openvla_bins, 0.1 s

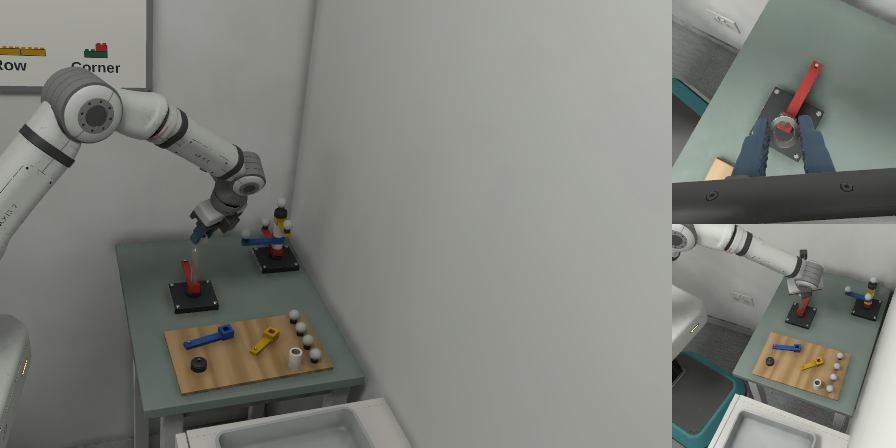R -294 24 1479, -52 55 65, 59 -32 74, 26. Camera 968, 14 -86 -49

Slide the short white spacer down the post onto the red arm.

125 130 130 128 127 127 0
